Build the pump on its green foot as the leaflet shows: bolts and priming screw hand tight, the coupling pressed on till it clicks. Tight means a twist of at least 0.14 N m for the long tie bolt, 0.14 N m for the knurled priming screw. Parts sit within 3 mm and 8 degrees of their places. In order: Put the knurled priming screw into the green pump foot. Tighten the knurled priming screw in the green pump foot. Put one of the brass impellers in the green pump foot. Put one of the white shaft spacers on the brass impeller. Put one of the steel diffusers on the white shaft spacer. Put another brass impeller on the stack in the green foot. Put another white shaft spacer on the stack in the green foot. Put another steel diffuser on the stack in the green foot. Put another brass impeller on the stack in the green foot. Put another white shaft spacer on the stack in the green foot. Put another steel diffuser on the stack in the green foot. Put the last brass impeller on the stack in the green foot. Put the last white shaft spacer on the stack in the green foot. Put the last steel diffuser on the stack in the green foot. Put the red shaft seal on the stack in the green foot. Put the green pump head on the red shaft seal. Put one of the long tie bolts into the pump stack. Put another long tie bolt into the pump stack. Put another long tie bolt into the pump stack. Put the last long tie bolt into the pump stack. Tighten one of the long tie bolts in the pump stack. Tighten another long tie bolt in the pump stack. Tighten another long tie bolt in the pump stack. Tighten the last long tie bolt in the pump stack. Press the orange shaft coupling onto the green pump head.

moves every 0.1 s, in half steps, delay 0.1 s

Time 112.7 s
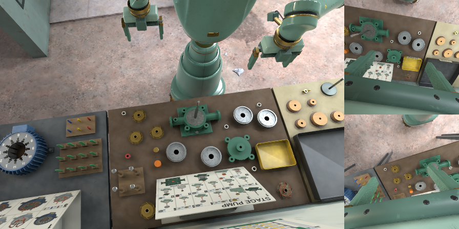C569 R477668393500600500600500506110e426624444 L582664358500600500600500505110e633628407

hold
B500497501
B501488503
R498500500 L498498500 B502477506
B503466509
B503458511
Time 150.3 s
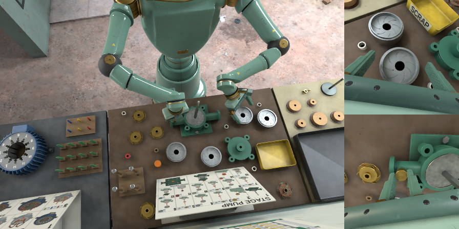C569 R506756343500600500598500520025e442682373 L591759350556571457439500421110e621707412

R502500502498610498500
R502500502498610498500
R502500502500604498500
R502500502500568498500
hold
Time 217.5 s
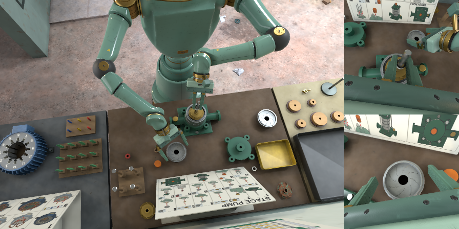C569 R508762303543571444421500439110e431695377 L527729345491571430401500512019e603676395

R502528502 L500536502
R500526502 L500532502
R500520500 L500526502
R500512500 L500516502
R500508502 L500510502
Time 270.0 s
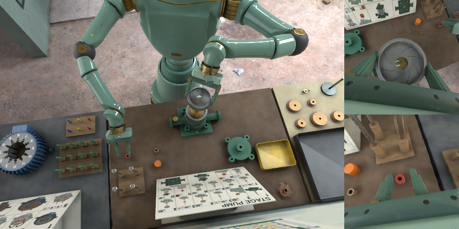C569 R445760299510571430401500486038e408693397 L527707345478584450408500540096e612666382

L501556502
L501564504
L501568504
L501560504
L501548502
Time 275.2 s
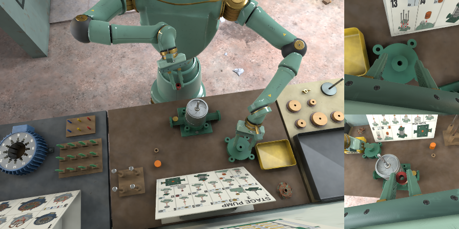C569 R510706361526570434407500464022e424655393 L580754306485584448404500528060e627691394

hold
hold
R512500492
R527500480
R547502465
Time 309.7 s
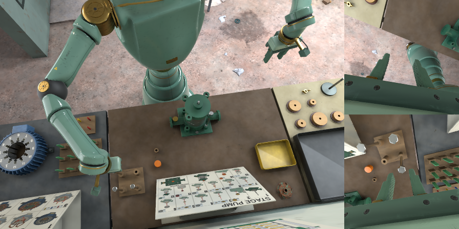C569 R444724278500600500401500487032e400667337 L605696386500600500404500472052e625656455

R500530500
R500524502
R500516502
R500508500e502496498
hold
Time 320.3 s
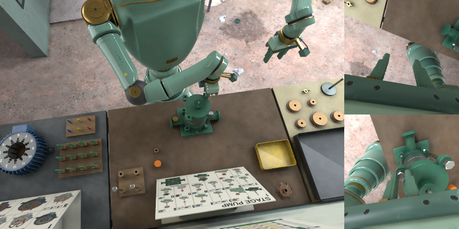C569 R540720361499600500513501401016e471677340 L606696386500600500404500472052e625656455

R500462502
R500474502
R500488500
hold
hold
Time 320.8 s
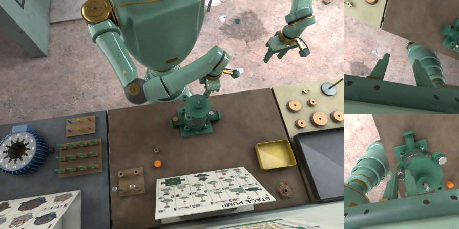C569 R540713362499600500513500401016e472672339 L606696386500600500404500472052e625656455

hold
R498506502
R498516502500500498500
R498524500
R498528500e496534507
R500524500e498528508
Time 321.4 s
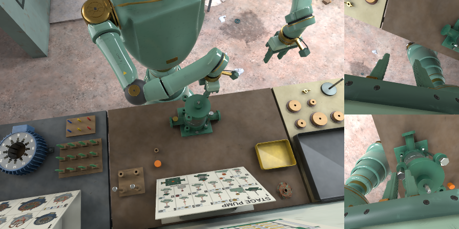C569 R539717362500600501513501401016e471677340 L605696386500600500404500472052e625656455

R500518502
R500514502
R498516502
hold
hold
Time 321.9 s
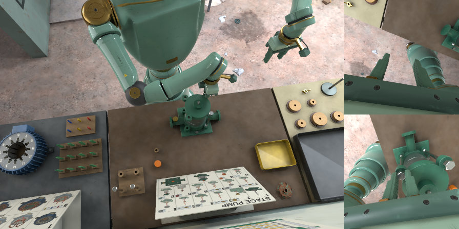C569 R540721361501600500513500401016e470680340 L605696386500600500404500472052e625656455

hold
R497510504500500500516
R498506502
R498486502
R499454496
R494434489500504500500
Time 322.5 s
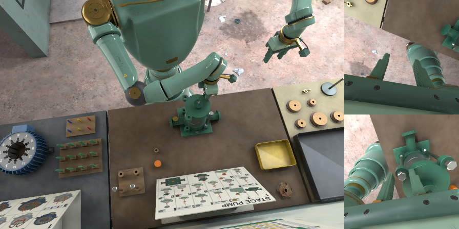C569 R539719361501600500513500401032e470677339 L606696386500600500404500472052e625656455

R484430480500510500500
R466454458500520500500
R448486436500530500500
R437506421500536500500
R434510417500538500500e425506476
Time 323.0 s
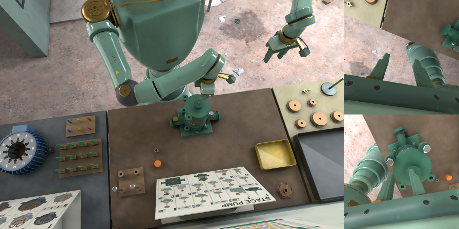C569 R531709351501600500496500400032e459669332 L606696386500600500404500472052e625656455

R433510419500538502500e426508483
R433510419500538502500
R434510417500538500500
R433510419500538500500
R433510419500536502500
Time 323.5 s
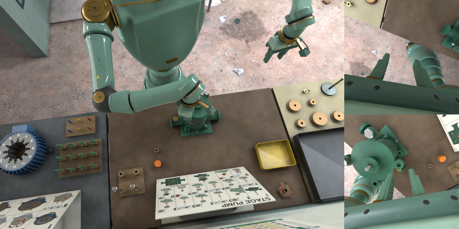C569 R514711329501600500462501407032e440670329 L606696386500600500404500472052e625656455

R435510419500536502500
R435510419500538500500
R433510419498538500500
R434510417498538500500
R436510417498538500500
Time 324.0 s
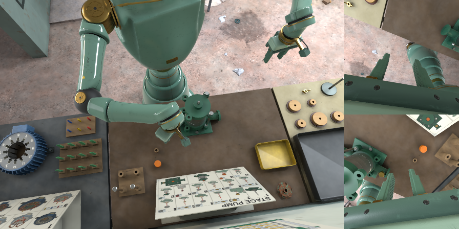C569 R497714307500600500434500425032e427670329 L605696386500600500404500472052e625656455

R435510419500538502500
R433510419500538502500
R433510419498538500500
R435510419498538500500
R435510419498538502500
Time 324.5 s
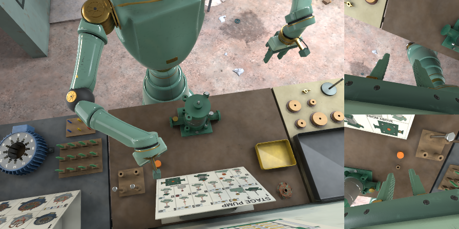C569 R480717285500600501412501453032e423670330 L605696386500600500404500472052e625656455

R437508419498536502500
R441508422498534500500
R447508430498532500500
R460504449498524502500
R476502468498514502500
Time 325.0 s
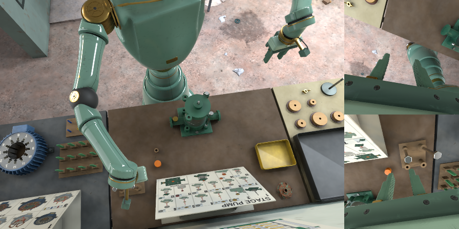C569 R465720266500600501402501482032e430668329 L605696386500600500404500472052e625656455

R489500485
R497498495498502500500
hold
hold
hold
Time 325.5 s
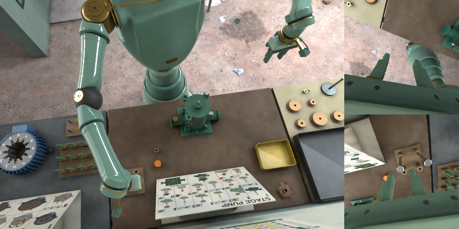C569 R463720263500600500401500487032e431667329 L605696386500600500404500472052e625656455

hold
R502500500
hold
R502498500
hold
hold
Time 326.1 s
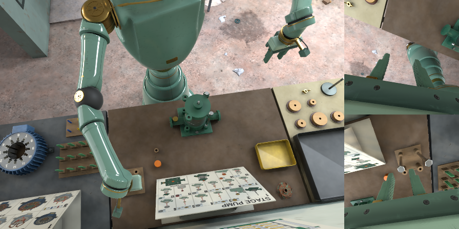C569 R463720263500600500401500486032e432667328 L605696386500600500404500472052e625656455

hold
R502512502
R502524502
R502532502
R502532500
R500530500
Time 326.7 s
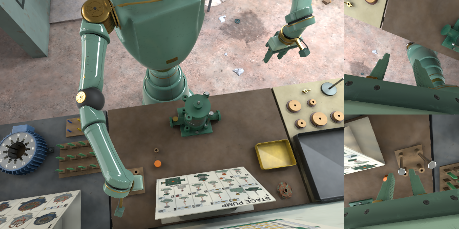C569 R464726263500600500401500487032e433670329 L605696386500600500404500472052e625656455

R500522500
R500514502
R500508502
hold
R500502500
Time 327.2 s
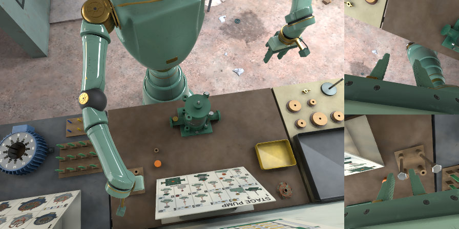C569 R463730263500600500401500486032e434671329 L605696386500600500404500472052e625656455

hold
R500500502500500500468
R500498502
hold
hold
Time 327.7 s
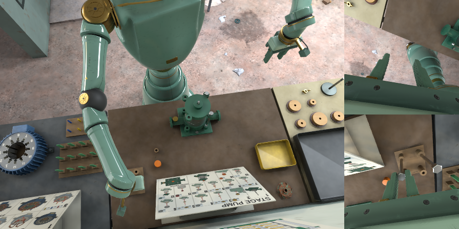C569 R464731263500600500401500486016e434671329 L605696386500600500404500472052e625656455

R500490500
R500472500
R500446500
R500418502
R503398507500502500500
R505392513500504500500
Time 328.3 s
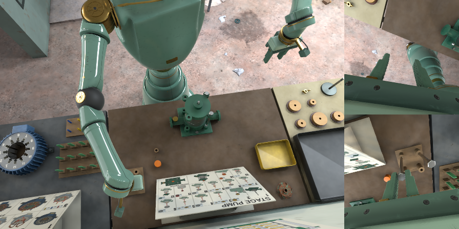C569 R464718263500600500401500486016e431665328 L605696386500600500404500472052e625656455

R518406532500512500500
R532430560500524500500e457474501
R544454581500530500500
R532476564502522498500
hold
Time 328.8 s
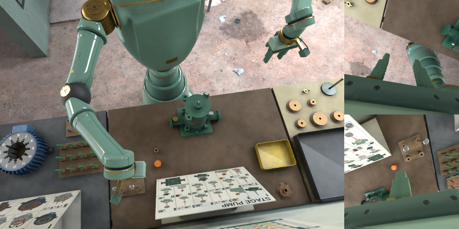C569 R471698276500600498400500503000e422659329 L605696386500600500404500472052e625656455

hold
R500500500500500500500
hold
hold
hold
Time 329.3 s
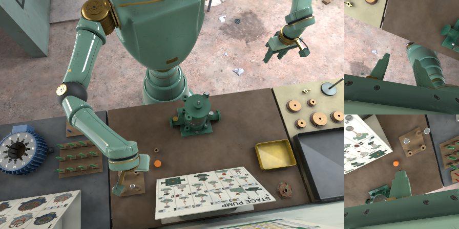C569 R471698277500600499400500505000e421659329 L605696386500600500404500472052e625656455

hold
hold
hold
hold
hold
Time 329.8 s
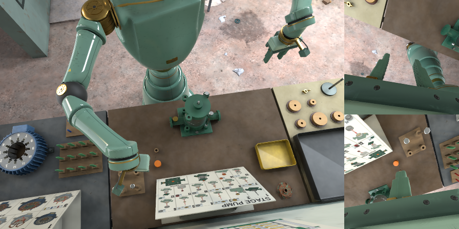C569 R471698277500600499400500505000e421659329 L605696386500600500404500472052e625656455

R493512492500496500532
R488528481500492500500
R479554465502488500500
R473572453502484500500
R469578451500482500500
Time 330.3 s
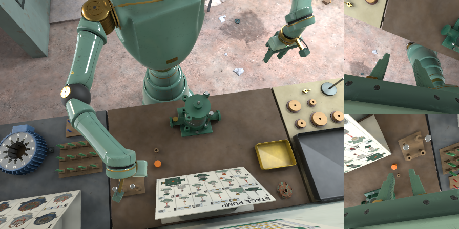C569 R468708270500600500400500497032e425664329 L605696386500600500404500472052e625656455

R473570455500482500500
R478552467500486502500
R486534479498492502500
R492514488
R497504495
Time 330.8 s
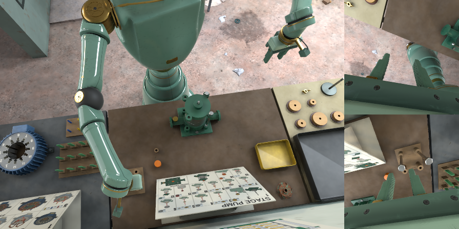C569 R463721263500600501401500487032e432668329 L606696386500600500404500472052e625656455

hold
hold
R500498500500500500500
hold
R500504502
R500516502500498500500
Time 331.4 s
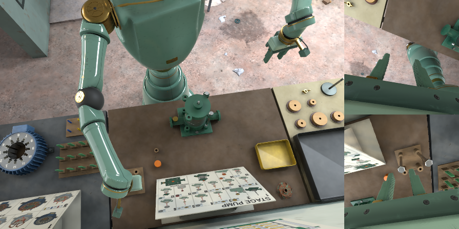C569 R463721263500600500401500487032e432668329 L605696386500600500404500472052e625656455

R502526502
R502532502
R502532502
R500526502
R500518502
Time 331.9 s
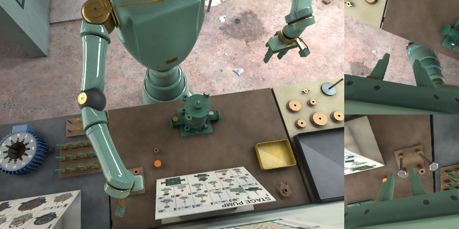C569 R463729263500600500401500486032e433671329 L605696386500600500404500472052e625656455

R500510500
R502506500
hold
hold
hold
R498498500500500500468
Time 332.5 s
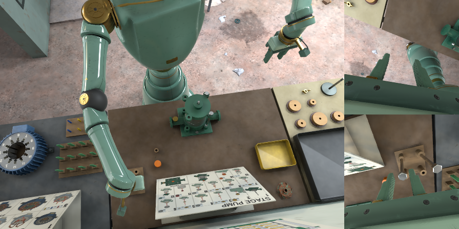C569 R464730263500600500401500486032e434672329 L605696386500600500404500472052e625656455

hold
hold
hold
R500490502
R500474502
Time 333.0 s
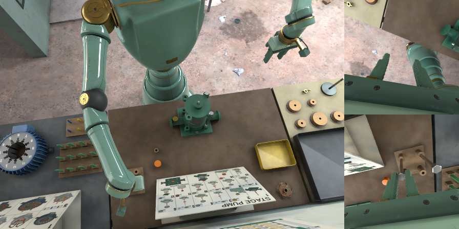C569 R463730263500600500401500486016e434672329 L605696386500600500404500472052e625656455

R500446502
R500416502
R501400506500502500500
R505394513500506500500
R520406533500512500500e474460497
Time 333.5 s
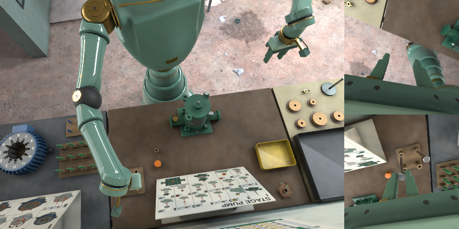C569 R464709264500600500401500487016e430664328 L605696386500600500404500472052e625656455

R535428558500522498500e456472503
R544450581500530498500
R548462592502534498500
R549468596502536498500
R553470597502536498500
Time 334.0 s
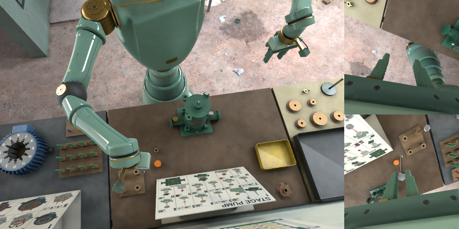C569 R475696283500600499401500513016e419658329 L605696386500600500404500472052e625656455

R553470597502536498500
R551470597502536498500
R551468597502534498500
R552468595502534498500
R554468595502536498500
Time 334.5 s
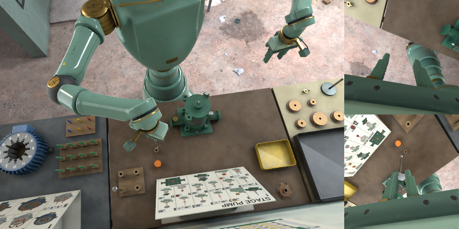C569 R488688308500600499410501543016e419648329 L605696386500600500404500472052e625656455

R552468595502536500500
R552468595502536500500
R552468595502536498500
R554468595500536498500
R553468597500534498500
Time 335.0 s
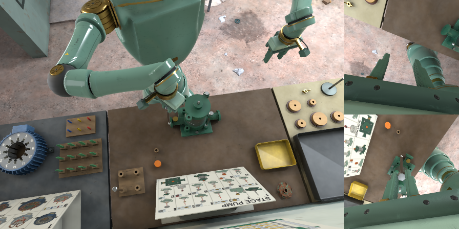C569 R501680332500600499428500570016e428635330 L605696386500600500404500472052e625656455

R551468597502534498500
R552468595502536498500
R547482587500534498500
R540504574500532500500
R528522553502526500500
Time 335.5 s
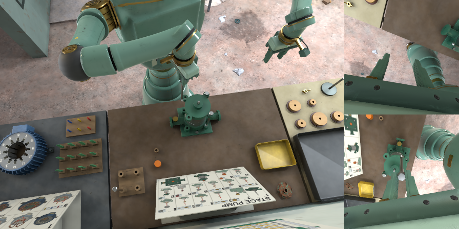C569 R513675355500600499452501588016e443622335 L606696387500600500404500472052e625656455

R516528530502518498500
R507520514500510498500
R501510506
hold
hold
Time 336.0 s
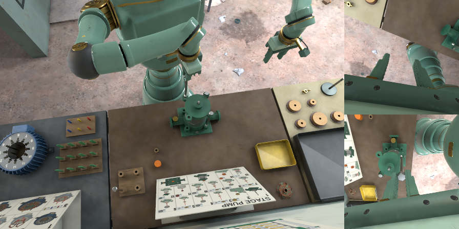C569 R516680359500600500461500592016e446622335 L605696386500600500404500472052e625656455

hold
hold
hold
R498498502
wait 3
R498504498
R501508496
R500508498
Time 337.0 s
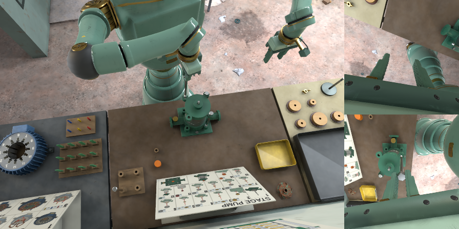C569 R516681358500600500461500592016e446623335 L605696386500600500404500472052e625656455

R500506500
hold
hold
hold
R500502502
R502504502
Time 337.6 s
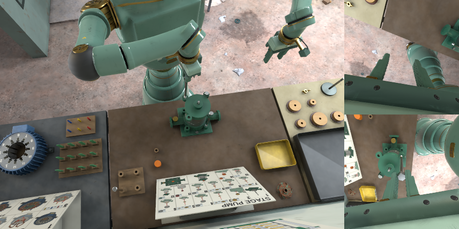C569 R516682358500600500461500592016e446624335 L605696386500600500404500472052e625656455

R502508502
R500508502
R498510502
R498508500
R500506500
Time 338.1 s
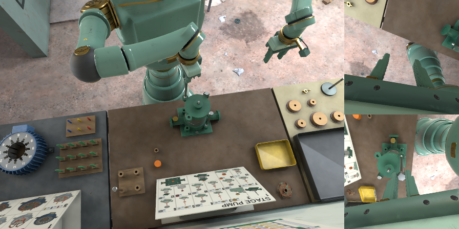C569 R516685358500600500461500592016e447625334 L605696386500600500404500472052e625656455

hold
hold
hold
R498510502
R498528502
R500554500
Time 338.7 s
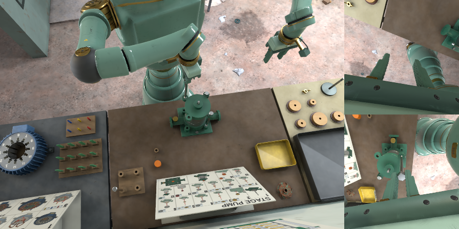C569 R516687358500600500461500592016e447627334 L605696386500600500404500472052e625656455

R500574500
R498582500
R498578502
R500566502
R500552502
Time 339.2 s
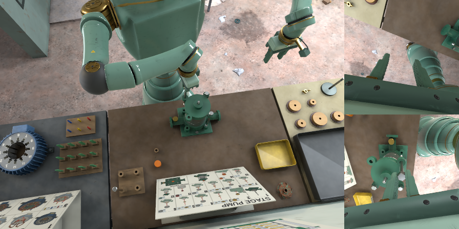C569 R516706358500600499461500592016e449640330 L605696386500600500404500472052e625656455

R500534502
R498520502502500498500
hold
hold
R500498502
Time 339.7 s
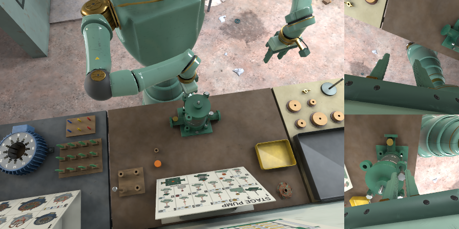C569 R516713358501600500461500592016e449644330 L606696386500600500404500472052e625656455

hold
R500500502
R502510500502500502500e504516499
R502522498504500503500
R502530498
R500530498
R500524500
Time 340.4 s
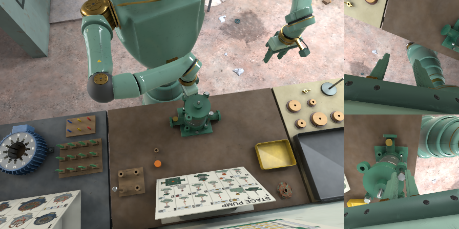C569 R516718358499600502461498592016e450649329 L605696386500600500404500472052e625656455

R500516500
R500514502
R500514500
R500510502
hold
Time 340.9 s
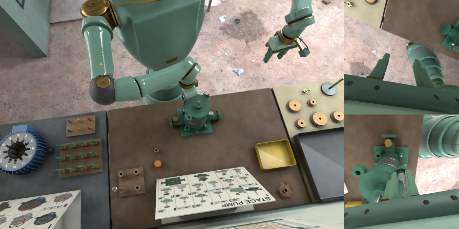C569 R516721357499600501461499592016e450651329 L605696386500600500404500472052e624656455

hold
R500510500500500500516
R500506500498500500500
R500486500
R496454499
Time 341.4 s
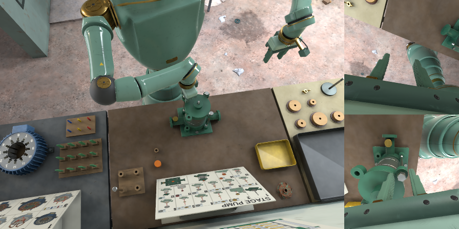C569 R516722357499600500461499592032e450651329 L606696386500600500404500472052e625656455

R491434492500496498500
R486430481500492500500
R468454457500484500500
R449486432500474500500
R436506417500468502500
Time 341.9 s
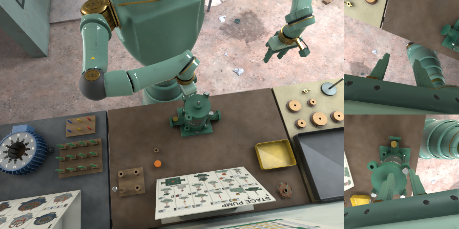C569 R511709351500600500453500588032e439644328 L606696387500600500404500472052e625656455

R433512410500466502500
R433512410500466502500
R432512412500466502500
R433512410498466502500
R433512410498464500500
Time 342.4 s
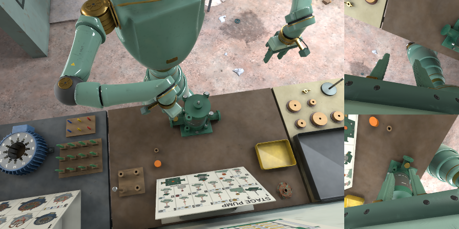C569 R494711328500600501428500570032e419652329 L606696386500600500404500472052e625656455

R433512410500464502500
R433512410500466502500
R435512411500466502500
R434512413498466500500
R433510410498464500500
